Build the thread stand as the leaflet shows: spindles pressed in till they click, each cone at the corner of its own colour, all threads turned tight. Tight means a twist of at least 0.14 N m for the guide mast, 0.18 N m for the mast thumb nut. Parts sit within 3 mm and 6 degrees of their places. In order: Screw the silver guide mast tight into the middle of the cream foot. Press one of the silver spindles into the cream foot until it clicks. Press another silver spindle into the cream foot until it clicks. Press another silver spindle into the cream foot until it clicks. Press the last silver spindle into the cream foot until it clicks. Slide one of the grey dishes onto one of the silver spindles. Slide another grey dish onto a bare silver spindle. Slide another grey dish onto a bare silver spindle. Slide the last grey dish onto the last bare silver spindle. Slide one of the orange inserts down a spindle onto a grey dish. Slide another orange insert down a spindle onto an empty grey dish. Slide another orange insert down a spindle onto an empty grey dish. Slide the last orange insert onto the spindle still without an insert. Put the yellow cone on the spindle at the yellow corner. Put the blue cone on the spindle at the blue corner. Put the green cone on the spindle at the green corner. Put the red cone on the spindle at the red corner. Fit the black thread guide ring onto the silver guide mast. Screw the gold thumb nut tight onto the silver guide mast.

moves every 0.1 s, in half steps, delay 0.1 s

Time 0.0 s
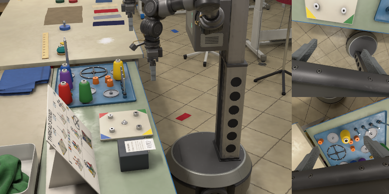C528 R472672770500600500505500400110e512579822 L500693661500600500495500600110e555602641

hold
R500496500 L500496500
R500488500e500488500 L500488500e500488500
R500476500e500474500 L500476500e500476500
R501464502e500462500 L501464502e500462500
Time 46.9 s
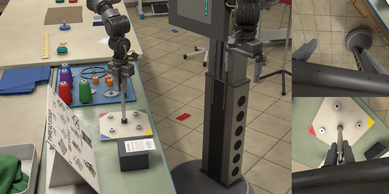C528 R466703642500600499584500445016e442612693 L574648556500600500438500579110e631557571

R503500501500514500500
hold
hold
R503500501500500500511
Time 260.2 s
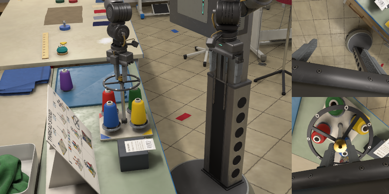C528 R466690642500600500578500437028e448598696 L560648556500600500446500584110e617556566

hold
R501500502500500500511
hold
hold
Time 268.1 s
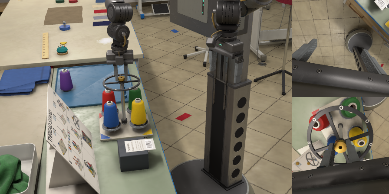C528 R466690642500600500600500500028e449595695 L560648556500600500446500584110e617556566

R498500501500600500500e497504503
R498500501500598500500
R500500500500572500500
R500500500500542500500
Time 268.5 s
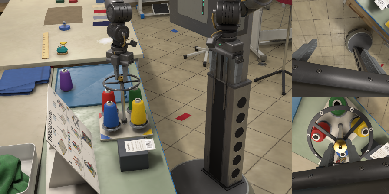C528 R466690642500600501582500443030e448597695 L560648556500600500446500584110e617556566

R501500502500518500500
hold
hold
R501500502500502500517
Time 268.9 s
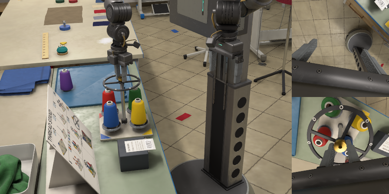C528 R466690642500600500571500429029e448599695 L560648556500600500446500584110e617556566

hold
hold
hold
R500500500
hold
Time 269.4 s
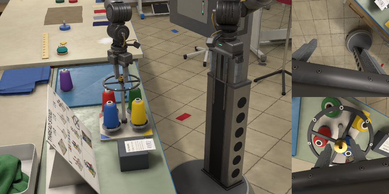C528 R466690642500600500570500429046e448599695 L560648556500600500446500584110e617556566

R500496500
R500478500
R498458501500498500500
R497452508500492500500e500450511
R495458518500486500500e500442515
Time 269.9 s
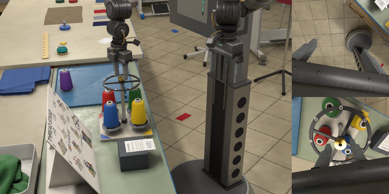C528 R466686642500600500571500429046e448596696 L560648556500600500446500584110e617556566

R486464539500482500500e487450534
R476470559500480500500e472464556
R466476583500478500500e460472579
R460480598500480500500e456478594
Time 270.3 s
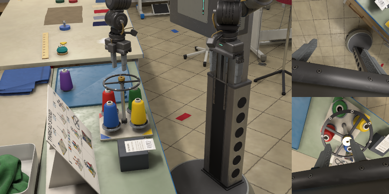C528 R463678649500600500578500438046e445586703 L560648556500600500446500584110e617556566

R459486605500482500500e457484602
R460490607500484500500e464486603
R462496602502486499500e470490601
R464496592502488499500
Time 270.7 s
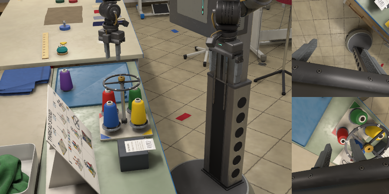C528 R455675670500600499586500449046e437582723 L560648557500600500446500584110e617556566

R472498571502492499500
R480500550502494499500
R490500526
hold
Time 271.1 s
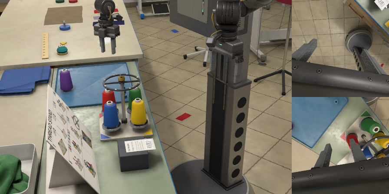C528 R449674685500600500589500455046e433582739 L560648557500600500446500584110e617556566

hold
hold
hold
hold
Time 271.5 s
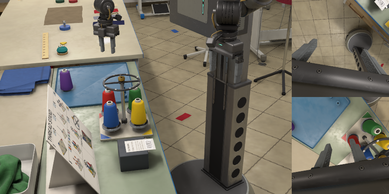C528 R449674686500600500590500455046e433582740 L560648556500600500446500584110e617556566

hold
hold
hold
hold
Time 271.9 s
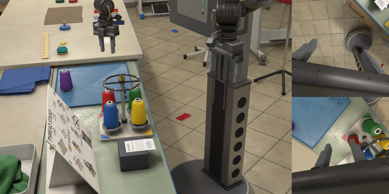C528 R449674686500600500589500455046e433582740 L560648556500600500446500584110e617556566

hold
hold
hold
hold
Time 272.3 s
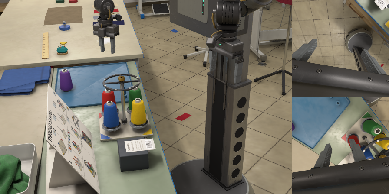C528 R449674686500600500589500455046e433582740 L560648556500600500446500584110e617556566

hold
hold
hold
hold
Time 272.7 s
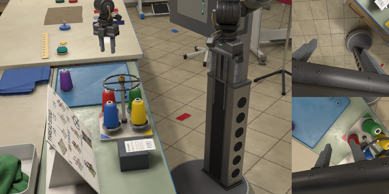C528 R449674686500600500589500455046e433582740 L560648556500600500446500584110e617556566

done
